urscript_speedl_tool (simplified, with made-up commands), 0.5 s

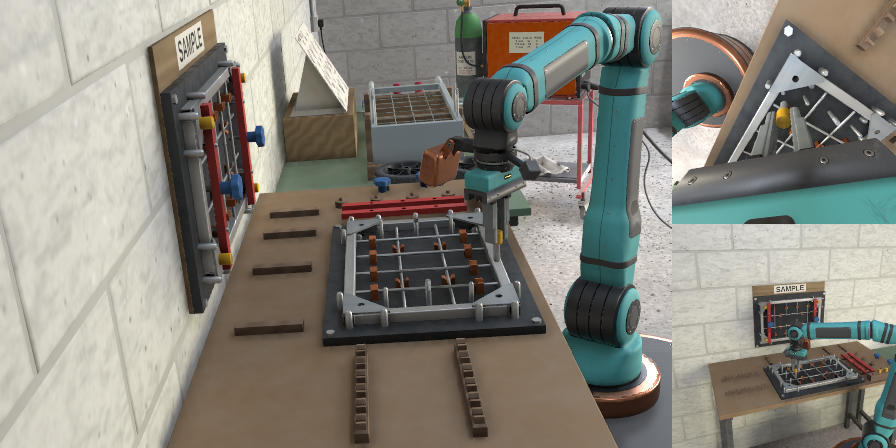R 232 523 1325, 0 100 1, -73 0 -69, 18. Camera 663, -3 34 94, 100 8 0

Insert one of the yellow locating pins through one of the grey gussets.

speedl(in_tool([0.020, 0.025, 0.061, 0.00, 0.00, 0.00]), a=5)
rq_move(255)
